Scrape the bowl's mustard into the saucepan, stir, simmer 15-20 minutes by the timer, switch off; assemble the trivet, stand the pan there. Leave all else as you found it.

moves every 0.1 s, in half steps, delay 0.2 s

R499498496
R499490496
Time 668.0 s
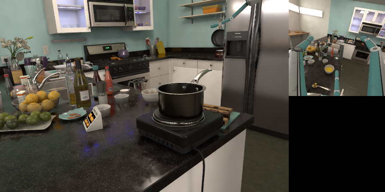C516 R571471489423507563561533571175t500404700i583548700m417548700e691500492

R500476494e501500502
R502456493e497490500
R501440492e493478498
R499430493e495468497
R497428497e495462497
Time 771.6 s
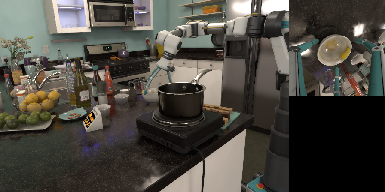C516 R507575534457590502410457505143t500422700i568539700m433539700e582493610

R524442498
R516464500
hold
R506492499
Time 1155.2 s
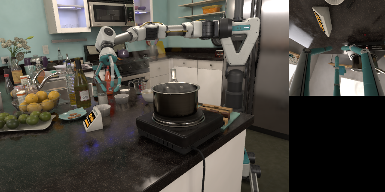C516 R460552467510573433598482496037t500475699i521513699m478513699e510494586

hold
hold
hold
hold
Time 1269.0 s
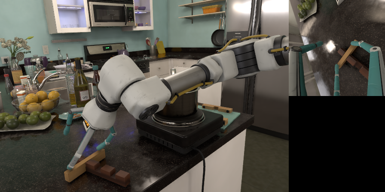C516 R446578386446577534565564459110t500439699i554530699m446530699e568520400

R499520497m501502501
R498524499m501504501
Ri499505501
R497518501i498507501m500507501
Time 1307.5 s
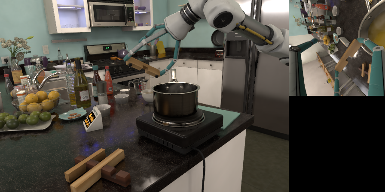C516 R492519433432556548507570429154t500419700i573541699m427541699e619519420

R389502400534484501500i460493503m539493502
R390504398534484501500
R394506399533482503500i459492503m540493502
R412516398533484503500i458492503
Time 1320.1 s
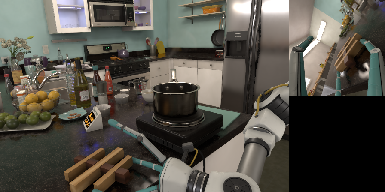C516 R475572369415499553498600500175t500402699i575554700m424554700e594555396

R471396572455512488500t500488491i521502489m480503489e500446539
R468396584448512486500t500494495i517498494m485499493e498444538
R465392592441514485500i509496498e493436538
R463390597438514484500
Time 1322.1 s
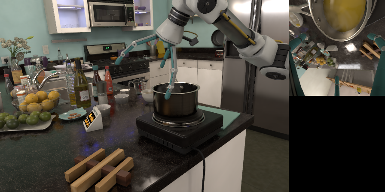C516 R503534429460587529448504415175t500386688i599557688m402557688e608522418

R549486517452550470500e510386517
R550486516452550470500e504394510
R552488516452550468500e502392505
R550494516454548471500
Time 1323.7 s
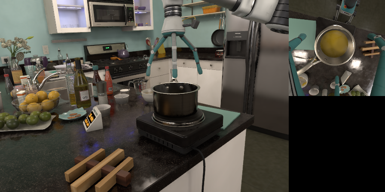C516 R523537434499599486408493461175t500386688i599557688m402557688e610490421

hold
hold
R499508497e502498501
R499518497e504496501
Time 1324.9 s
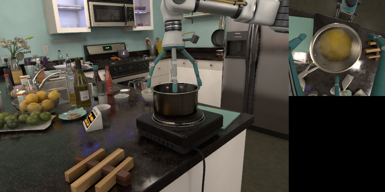C516 R523550434499599486408493461175t500386688i599557688m402557688e613492422

hold
Rt500502502i498499502m501499502
Rt500507506i493496506m506496506
Rt500511508i490494508m510494508
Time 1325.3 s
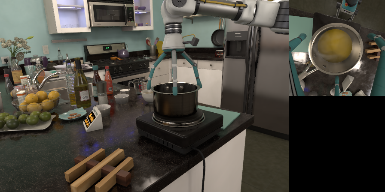C516 R523551434498599486408493461175t500387688i598557688m402557688e613492422

Rt500512508i489494508m511493508
Rt500513506i490494507m511493507
Rt500513503i490494504m510494504
Rt500511501i490494502m509495502
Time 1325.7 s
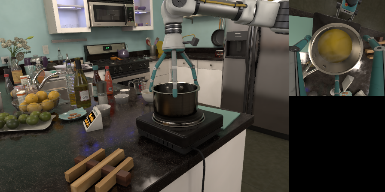C516 R523551434498599486408493461175t500402698i586550698m414550698e613492422

Rt500511500i490494500m510494500
Rt500512500i490494500m510494500
Rt500499500i501500500m510494500
Rt500513503i483488505m514492504
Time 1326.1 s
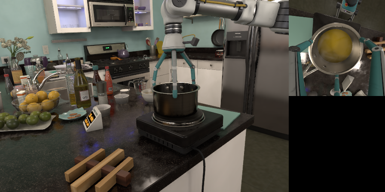C516 R523551434498599486408493461159t500415698i576545698m427542699e613492422

Rt500529504i463477505m532482505
Rt500543503i446468502m547473502
hold
Ri448465502m548473501
Rt500539503i450465502
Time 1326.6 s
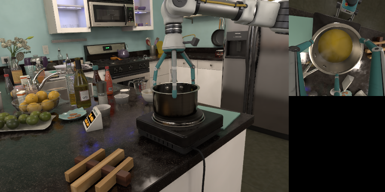C516 R523551434498599487408493461155t500417699i574546700m429541700e613492422

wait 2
R499496497
R499492497i450465502m548474501
R499486497
R499480497
R500474496
R500470496
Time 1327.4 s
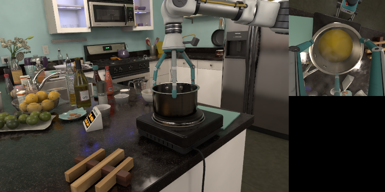C516 R523551434498599487408493461155t500417699i575545699m430541700e613492422

R500470496i450464502m548475501
R500470496
hold
hold
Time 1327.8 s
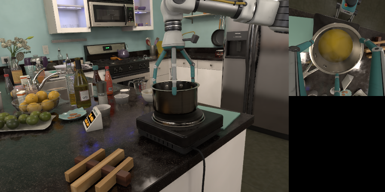C516 R523548434498599486408493461155t500417699i575545699m430542701e613491422

hold
hold
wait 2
R502490494
hold
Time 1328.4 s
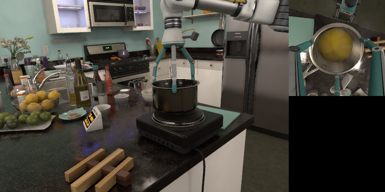C516 R523546434498599486408493461155t500417699i575545699m430542701e612490422

hold
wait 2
R497490492
R494490489
R489490485
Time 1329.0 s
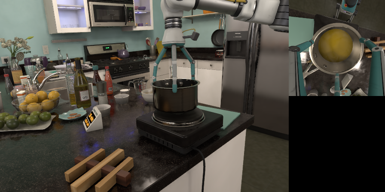C516 R523546434498599486408493461155t500417699i575545699m430542701e613490422

R483490478
R473490470t501539503i450463502m546476501
R464492462t501540503
R451492450t501540503e458496492
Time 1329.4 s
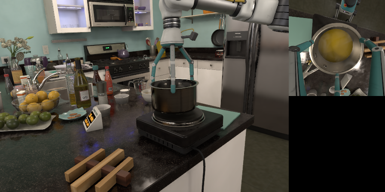C516 R521546431498599486408493461155t500417699i576544699m430542701e611490421

R441492442t501540503i449464502e447494487
R435490435t501540503e443494486
R431490429t501540503m545476501e437492486
R426490425t501540503e432494481
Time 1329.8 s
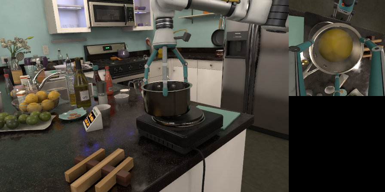C516 R512546423499599486408493461155t500417699i576544699m431542701e603490420

R422490421t501540503e425494477
R416490419t502540503e421498473
R415492416t502540503m544476501e416494467
R417492417t502540503e418494463
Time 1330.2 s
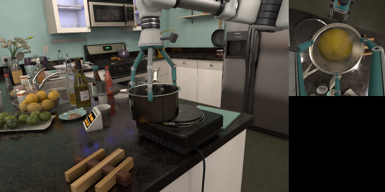C516 R500546412499599486408493461155t500417699i576544699m431542701e591489416

R417492417t502540503e420490457
R420490421t502540503
R422492421t502540503
R425494423t502540503
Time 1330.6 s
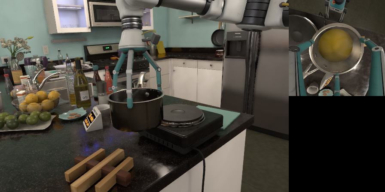C516 R486546399499599486408493461155t500417699i576545699m430542701e578488409

R426498425t502540503m543476502
R429506429t502540503
R435514435t502540503
R445522444t502540503i449464502m543477502e446510452
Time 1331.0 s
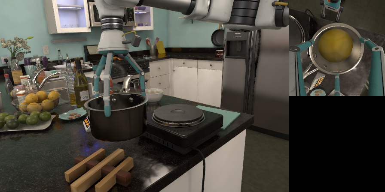C516 R473547387499599486408493461155t500417699i575545699m430542701e566488401

R457528452t502540503
R467536463t502540503
R474542473t502540503
R482544480t502540503m542477502
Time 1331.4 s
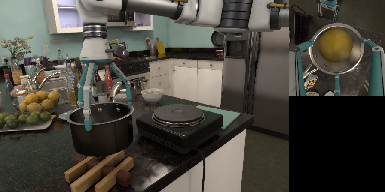C516 R465553379499599486408493461155t500417699i575545699m430542701e558490394

R489540485502500501500t502540503
R494530489t502540503
R499522493t502540503i449463502m542478502
R500514494t502540503e493506495
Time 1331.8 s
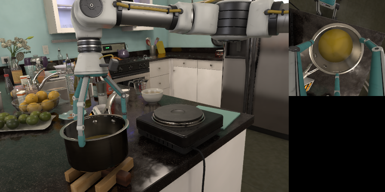C516 R463561377499599486408493461155t500417699i575545699m430542701e556495392

R501506496t502540503e497502497
Rt502540503e495500496
R503494499t502540503m541478502
Rt502540503
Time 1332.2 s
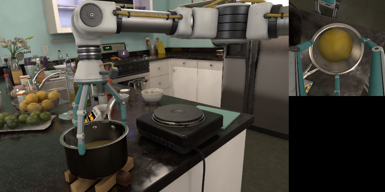C516 R462564377499599486408493461155t500417699i575545699m430542701e556496392

Rt502540503
Rt502540503
Rt502540503
Rt502540503
Rt502540503m540479502
Rt502540503
R503492497t502540503
Rt502540503i448463502
Rt502540503
Rt502540503
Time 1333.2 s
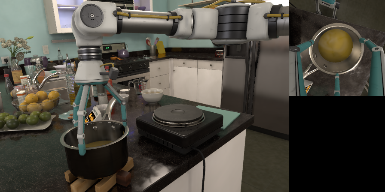C516 R462564377498599486408493461155t500417699i575545699m430542701e556496393

Rt502540503
Rt503540503m539480502
Rt503540503
R501492496t503540503
R501496496t503540503
R501498496t503540503
R500502496t503540503
R500502496t503540503i448462502
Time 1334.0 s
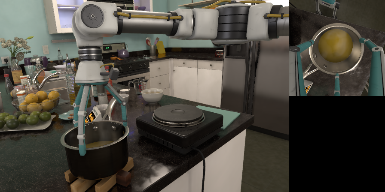C516 R463565377499599486408493461155t500417699i575545699m430542701e556497393

R500504496t503540503m538480502
R501502496t503540503
R501500496t503540503m538481502
R501500496t503540503
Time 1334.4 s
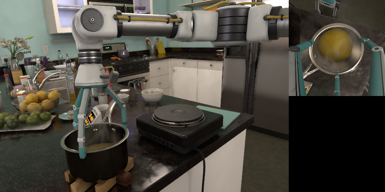C516 R462566377498599486408493461155t500417699i575545699m430542701e556498392

R501500498t503540503
Rt503540503
R501506498t502520503i474481505m519490503
Rt500499500i500500501m500499500
Ri501500500m499500500
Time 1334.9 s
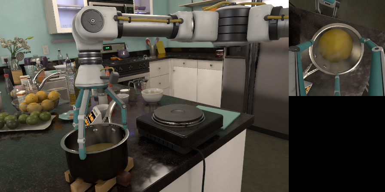C516 R462567377498599487408493461156t500417699i575545699m430542701e556498392

Rt500499500i501500500m499501500
Rt500498500i500500501m499501500
Ri500500501m498501501
Rt500490500i506503500m492504500
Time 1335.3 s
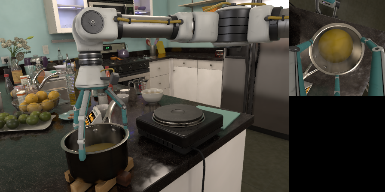C516 R462567377498599486408493461161t500415699i579547699m428544700e556498392

Rt500486498i512506495m487506497
Rt500484495i515507492m484508493
Rt500487493i512506491m486507492
Ri505502496
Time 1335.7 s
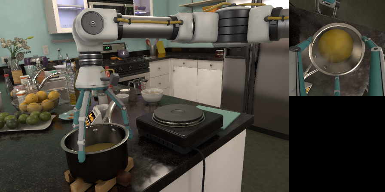C516 R463568377498599486408493461175t500402698i588552697m417549699e556498392

Ri500500499
Ri498499501
Ri499499501
hold
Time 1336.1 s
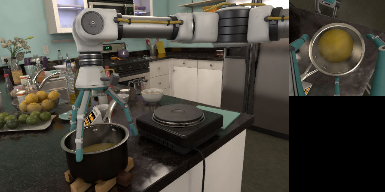C516 R462568377498599486408493461175t500391692i595554692m406555692e556498392

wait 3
R500498496
hold
hold
R499490497
R499478497
R499458497
R501440496e497466497
R504428495501500503500e505460504
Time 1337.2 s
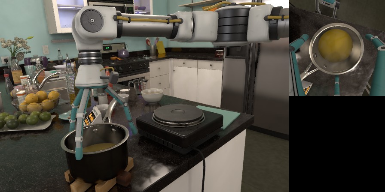C516 R462565377498599486408493461175t500391692i595554692m406555692e556497392

R509424493504500510500e522460522
R517424490509500521500e551462546
R524424488513500531500e572470563
R532430485515500538500
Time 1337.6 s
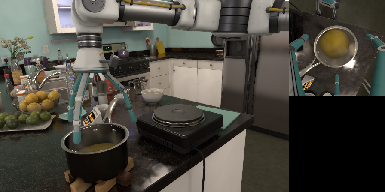C516 R463553376494599489409490461175t500391692i595554692m406555692e559490395

R535434484516498541500
R535438482518498542500
R533438481518500542500
R532438480518500542500
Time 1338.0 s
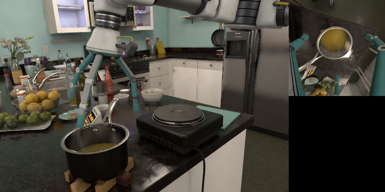C516 R467542375472596498413474459175t500391692i595554692m406555692e573487406

R532442480516500541500
R526452484513498533500e561494531
R518466488509498525500e545500522
R510480491
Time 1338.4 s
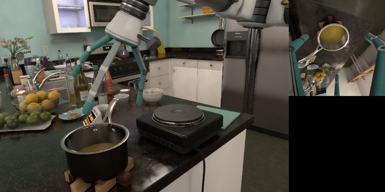C516 R470533373451587507421459456175t500391692i595554692m406555692e584486413

hold
R500496496
hold
hold
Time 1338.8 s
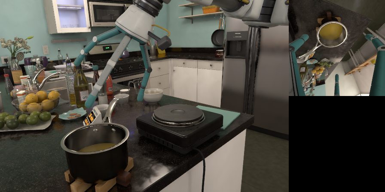C516 R471530373446584508424455454175t500391692i595554692m406555692e587486414

hold
R500498496
hold
hold
